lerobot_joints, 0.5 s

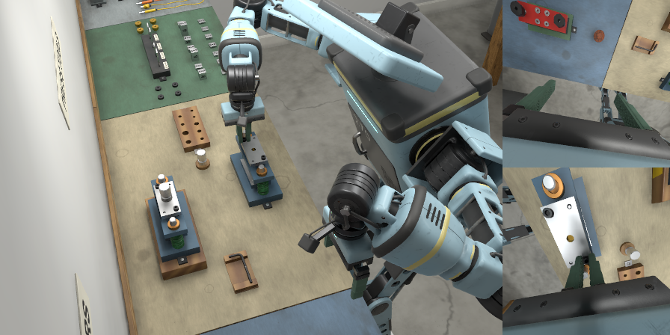R joints 124 50 -101 125 -83 85 168, 394 -201 1014, 1 0 -100, 100 -7 1, 11. L joints 146 72 -92 109 112 -115 42, 376 398 1204, 0 0 -100, 0 -100 0, 110. Torso joints 458. Base. Camera 679 897 2060, -18 -67 -72, -95 30 -4
{"right_j1.pos": 124.0, "right_j2.pos": 49.5, "right_j3.pos": -100.8, "right_j4.pos": 124.6, "right_j5.pos": -83.3, "right_j6.pos": 84.9, "right_j7.pos": 167.8, "right_grip.pos": 10, "left_j1.pos": 145.5, "left_j2.pos": 71.9, "left_j3.pos": -92.5, "left_j4.pos": 108.8, "left_j5.pos": 112.0, "left_j6.pos": -115.4, "left_j7.pos": 41.8, "left_grip.pos": 100, "t1.pos": 457.6, "forward.pos": 0.0, "left.pos": 0.0, "turn_left.pos": 0.0}

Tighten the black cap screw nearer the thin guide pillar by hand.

{"right_j1.pos": 124.7, "right_j2.pos": 49.5, "right_j3.pos": -100.1, "right_j4.pos": 124.5, "right_j5.pos": -82.3, "right_j6.pos": 85.6, "right_j7.pos": 167.6, "right_grip.pos": 24, "left_j1.pos": 145.5, "left_j2.pos": 71.9, "left_j3.pos": -92.5, "left_j4.pos": 108.9, "left_j5.pos": 112.0, "left_j6.pos": -115.4, "left_j7.pos": 41.8, "left_grip.pos": 100, "t1.pos": 457.6, "forward.pos": 0.0, "left.pos": -0.1, "turn_left.pos": 0.0}
